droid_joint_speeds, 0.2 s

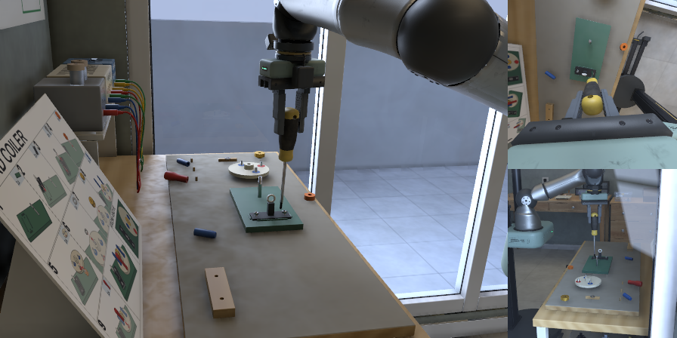R joints -17 69 -98 100 68 94 169, 453 -290 211, 0 0 -100, -96 -28 0, 32. Torso joints 464. Base. Camera 702 558 429, -20 -92 -32, -98 20 3

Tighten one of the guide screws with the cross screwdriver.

[0.00, -0.01, -0.01, 0.00, -0.01, 0.00, 0.00, 0.79, 0.000, 0.000, 0.000, 0.00]
